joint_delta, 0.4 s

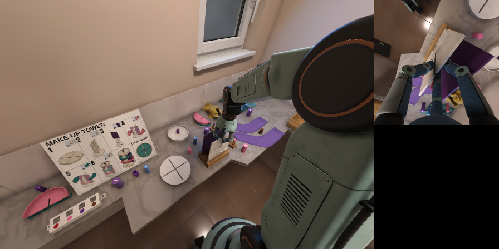R joints 11 10 116 1 50 -30, 402 -80 189, 0 0 -100, 95 32 0, 6, tips 0 -12 147, 9 6 148, -8 5 148. Torso joints 319. Base. Head -14 44. Camera 48 190 685, 70 -17 -70, -24 -97 0

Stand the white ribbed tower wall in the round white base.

R500498498500504500517t500527484i469481473m530482473 B500500500
